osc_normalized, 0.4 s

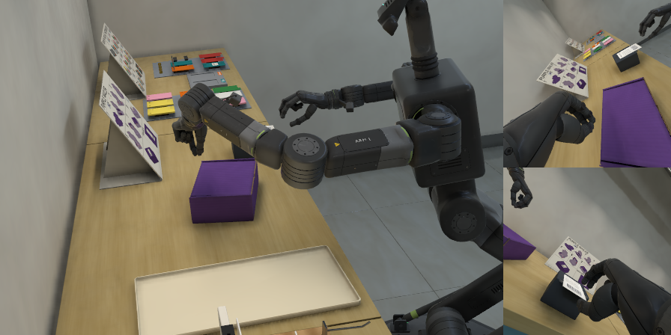R 429 -399 905, 75 14 -65, 63 12 76, 28, tips 15 25 124, 23 68 125, 6 69 125, -10 40 66, -22 39 59. L 646 61 987, 2 -17 -98, -44 88 -17, 0, tips 16 -45 123, 24 -53 125, 6 -50 125, -10 -41 60, -21 -40 55. Base. Camera 319 1759 1643, 10 -92 -38, -99 -8 -8

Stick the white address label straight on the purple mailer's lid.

[0.146, 0.028, -0.132, 0.000, 0.000, 0.000, 0.41, 0.000, 0.000, 0.000, 0.000, 0.000, 0.000, 0.000, 0.000, 0.000, 0.000, 0.000, 0.000, 0.000, 0.000, 0.000, 0.000, 0.000, 0.000, 0.000, 0.000, 0.000, 1.00, 0.000, 0.000, 0.000, 0.000, 0.000, 0.000, 0.000, 0.000, 0.000, 0.000, 0.000, 0.000, 0.000, 0.000, 0.000, 0.000, 0.000, 0.000]
